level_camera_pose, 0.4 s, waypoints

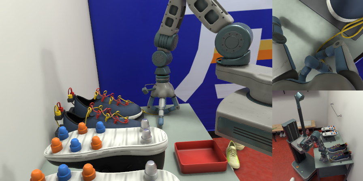R 94 443 851, -2 99 -12, 19 12 97, 84, tips 0 -126 136, 7 0 130, 0 -23 98, -7 0 129. Base. Camera 433, -2 34 94, 100 7 0
R524611463498599488519512597084t500500500i500500500m500500500r500500500 B500500500

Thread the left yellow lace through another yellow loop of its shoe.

R524610463501599487507513599084i495500498r507500493
